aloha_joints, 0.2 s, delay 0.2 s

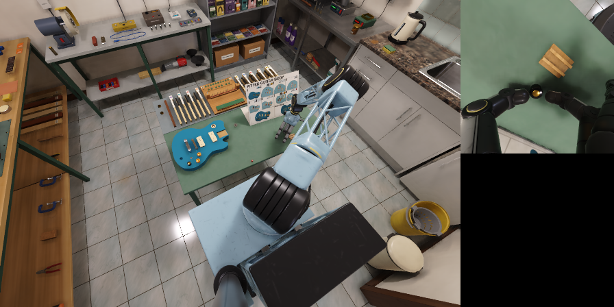R joints 67 82 24 72 -42 37 -145, 525 -594 15, -2 3 -100, -47 88 4, 27, tips 0 -26 158, 30 124 157, 0 24 160, -30 125 157. Torso joints 816. Camera -2 171 1110, 43 -23 -87, -48 -88 0
[1.163, 1.428, 0.422, 1.249, -0.731, 0.652, -2.526, 0.18, 0.000, -0.026, 0.158, 0.030, 0.124, 0.157, 0.000, 0.024, 0.160, -0.030, 0.125, 0.157, 0.816]

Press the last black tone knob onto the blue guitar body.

[1.162, 1.431, 0.422, 1.247, -0.732, 0.651, -2.526, 0.11, 0.000, -0.020, 0.158, 0.030, 0.125, 0.157, 0.000, 0.019, 0.160, -0.030, 0.126, 0.156, 0.816]
